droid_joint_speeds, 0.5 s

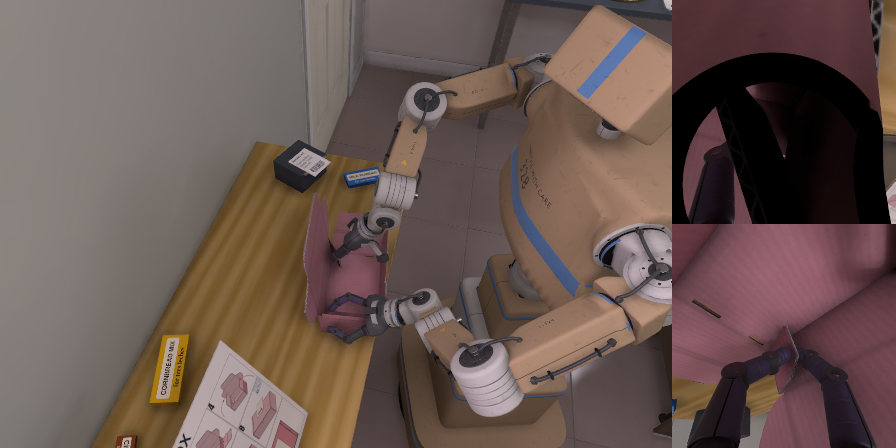R joints 90 -10 -116 67 -71 -17 129, 490 -79 47, 42 -16 -90, 71 67 21, 0, tips 0 0 141, 0 11 148. L joints 74 22 -125 97 14 -59 28, 516 100 39, 83 -23 -52, 11 96 -25, 31, tips 0 22 146, 0 -25 146. Torso joints 506. Base. Camera 546 668 1067, -4 -64 -77, -100 5 1

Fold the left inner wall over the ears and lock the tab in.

[0.17, 0.24, -0.06, 0.59, 0.07, -0.04, -0.26, 0.70, 0.000, -0.090, 0.021, 0.000, 0.102, 0.025, 0.01, 0.00, 0.00, 0.01, 0.00, -0.01, 0.00, 0.88, 0.000, 0.000, 0.000, 0.000, 0.000, 0.000, -0.002, 0.000, 0.000, 0.000]
